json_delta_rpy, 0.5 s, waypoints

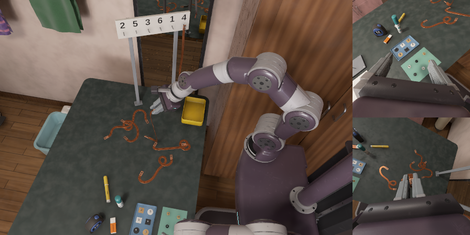R 479 -314 322, 56 0 -83, 41 -87 27, 12. L 352 95 132, 64 -43 -64, -73 -61 -32, 94. Camera 377 301 1181, 1 -56 -83, -100 -9 4

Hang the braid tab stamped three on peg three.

{"right": {"position": {"x": 3.1, "y": -68.7, "z": 131.9}, "rotation": {"roll": -20.7, "pitch": 5.2, "yaw": 24.5}, "grip": 0.00}, "left": {"position": {"x": -0.1, "y": -0.1, "z": 0.2}}}
